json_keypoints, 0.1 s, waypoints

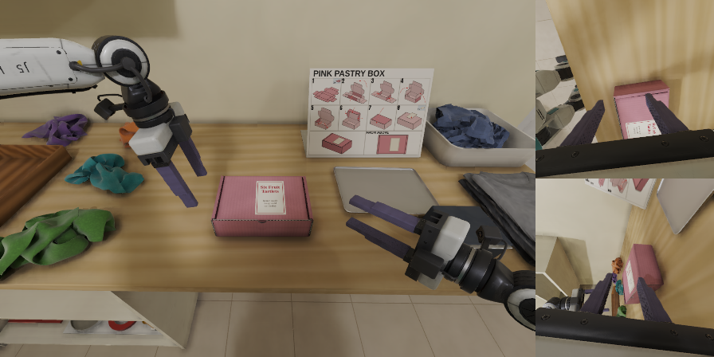R 439 -181 136, 71 68 -20, -19 -8 -98, 50. L 497 163 157, 1 -19 -98, 100 0 1, 84. Base. Camera 152 1 504, 73 1 -69, 1 -100 0
{"right": {"points": [354.3, -262.3, 159.4, 446.2, -178.2, 170.1, 432.7, -183.9, 101.6]}, "left": {"points": [496.2, 186.2, 274.8, 549.0, 163.5, 157.5, 445.5, 163.1, 156.6]}, "base": [0.0, 0.0, 0.000]}

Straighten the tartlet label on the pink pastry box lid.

{"right": {"points": [354.6, -262.6, 157.7, 446.6, -178.8, 169.2, 433.5, -184.2, 100.6]}, "left": {"points": [492.3, 212.5, 279.4, 544.1, 192.3, 161.1, 440.6, 192.0, 161.2]}}
